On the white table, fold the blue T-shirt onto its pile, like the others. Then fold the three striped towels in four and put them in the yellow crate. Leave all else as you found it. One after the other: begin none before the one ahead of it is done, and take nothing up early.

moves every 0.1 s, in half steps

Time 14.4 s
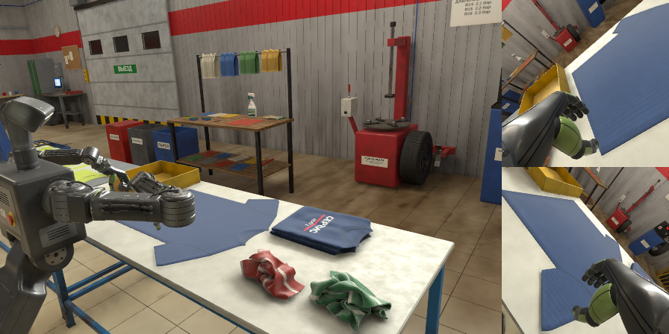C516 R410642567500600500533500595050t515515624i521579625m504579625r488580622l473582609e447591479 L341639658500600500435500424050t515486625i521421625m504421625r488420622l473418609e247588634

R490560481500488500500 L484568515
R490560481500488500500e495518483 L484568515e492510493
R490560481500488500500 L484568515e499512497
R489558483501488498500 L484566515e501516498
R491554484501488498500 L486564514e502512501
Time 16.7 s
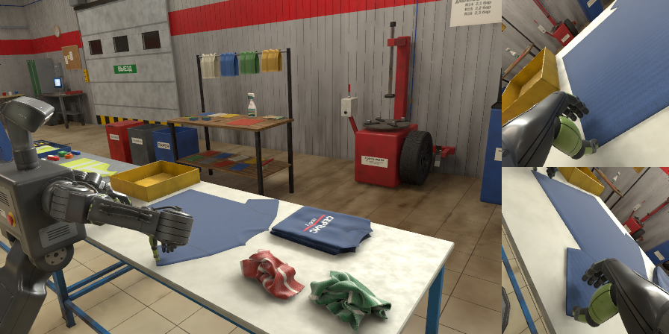C516 R407670560500600500518500598050t515514624i521579625m504579625r488580622l473582609e445602474 L335669665500600500435500424050t515486625i521421625m504421625r488420622l473418609e247595633

L500510500
R499502497
hold
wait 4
R499496497
hold
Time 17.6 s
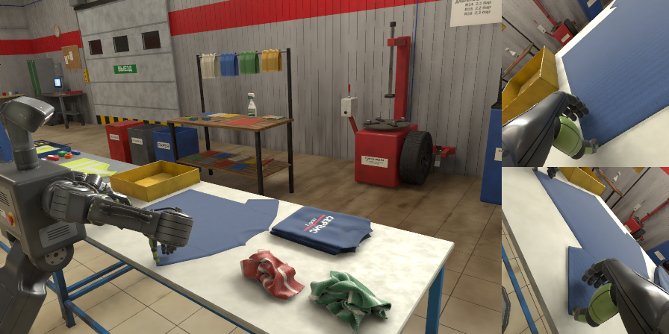C516 R406671560500600500518500598050t515514624i521579625m504579625r488580622l473582609e445602474 L335670665500600500435500424050t515486625i521421625m504421625r488420622l473418609e248596633

hold
hold
R501502498 L499502497
R501506498 L499506497
R499510497 L499508497
R499508497 L501508498
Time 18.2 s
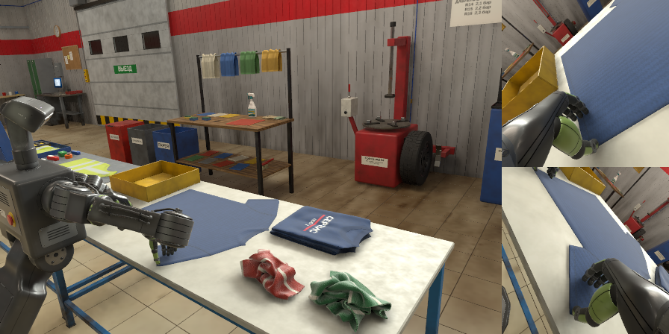C516 R406673560500600500518500598050t515514624i521579625m504579625r488580622l473582609e445603474 L335671665500600500435500424050t515486625i521421625m504421625r488420622l473418609e248596633

R499504497
hold
hold
hold
R500502500t500505500i500495500m500495500r500495500l500495500 Lt500495500i500505500m500504501r500505500l500505500
R500504500
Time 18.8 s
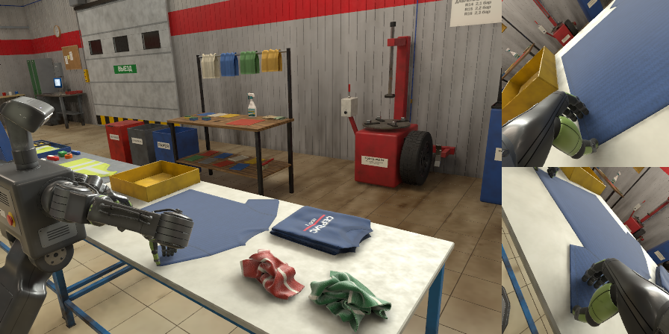C516 R406673560500600500518500598045t515517624i521577625m504577625r488577622l473579609e445604474 L335671665500600501435501424045t515483625i521423625m504423625r488423622l473421609e248596633

Rt500505500i500495500m500495500r500495500l500495500 Lt500495500m500505500r500505500l500505500
R499504497t500504500i500495500m500495500r500495500l500495500 L497504497t500495500i500505500m500505500r500505500l500505500
Rt500504500i500495500m500495500r500495500l500495500 Lm500505500r500505500l500505500
Ri500495500m500495500r500495500l500495500 Lt500495500i500505500m500505500r500505500l500505500
Rt500504500i500495500m500495500r500495500l500495500 Lt500495500i500505500m500505500r500505500l500505500
